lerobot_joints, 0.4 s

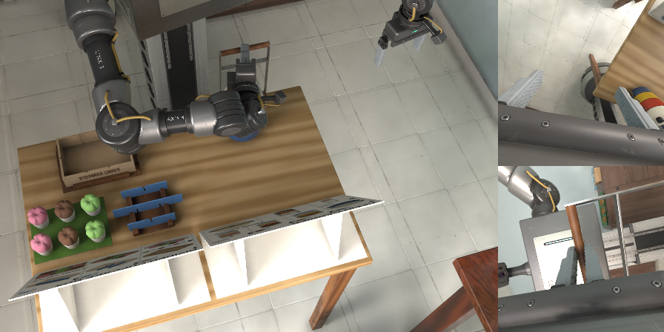R joints 76 14 -75 92 -61 68 -52, 336 33 353, -89 44 -6, 6 -1 -100, 13. L joints -38 140 32 106 -61 31 145, 496 394 331, 0 0 -100, 0 -100 0, 110. Torso joints 781. Base. Camera 1167 -431 1475, -42 25 -87, 46 89 3
{"right_j1.pos": 75.8, "right_j2.pos": 14.3, "right_j3.pos": -74.8, "right_j4.pos": 92.2, "right_j5.pos": -61.5, "right_j6.pos": 68.4, "right_j7.pos": -51.5, "right_grip.pos": 12, "left_j1.pos": -38.4, "left_j2.pos": 140.3, "left_j3.pos": 32.5, "left_j4.pos": 106.3, "left_j5.pos": -61.3, "left_j6.pos": 30.5, "left_j7.pos": 144.8, "left_grip.pos": 100, "t1.pos": 780.6, "forward.pos": 0.0, "left.pos": 0.0, "turn_left.pos": 0.0}

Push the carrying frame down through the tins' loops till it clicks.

{"right_j1.pos": 75.6, "right_j2.pos": 14.2, "right_j3.pos": -76.6, "right_j4.pos": 91.5, "right_j5.pos": -61.3, "right_j6.pos": 68.6, "right_j7.pos": -53.4, "right_grip.pos": 0, "left_j1.pos": -38.4, "left_j2.pos": 140.3, "left_j3.pos": 32.5, "left_j4.pos": 106.2, "left_j5.pos": -61.3, "left_j6.pos": 30.5, "left_j7.pos": 144.8, "left_grip.pos": 100, "t1.pos": 780.6, "forward.pos": 0.0, "left.pos": 0.0, "turn_left.pos": 0.0}
